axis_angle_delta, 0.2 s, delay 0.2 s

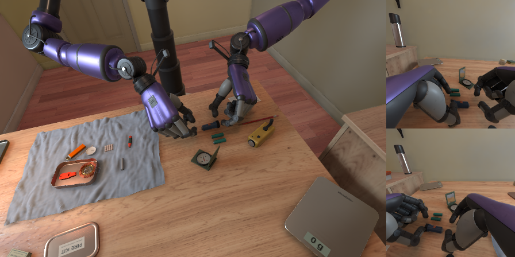R 526 342 40, -26 56 -79, 90 43 0, 12, tips 29 55 196, 30 109 198, 11 76 129, -17 70 116, -37 69 104. L 472 435 42, 53 -40 -75, -69 -72 -10, 19, tips 29 -50 196, 29 -114 198, 11 -76 130, -17 -70 116, -37 -68 105. Camera 1036 549 672, -60 -25 -76, -30 95 -7

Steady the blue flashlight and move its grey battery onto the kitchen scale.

right position: -0.1 0.1 -0.2; rotation: -0.71 -0.65 0.27 0.2; gripper: 1.2; thumb: 0.0 0.0 0.0; index: 0.0 -0.1 0.0; middle: 0.0 0.1 0.0; ring: 0.0 0.0 0.0; little: 0.0 0.0 0.0
left position: 0.1 -0.3 -0.4; rotation: 0.46 0.88 -0.06 0.8; gripper: 1.9; thumb: 0.0 0.0 0.0; index: 0.0 0.0 0.0; middle: -0.1 0.0 0.0; ring: 0.0 0.0 0.1; little: 0.1 0.0 0.0
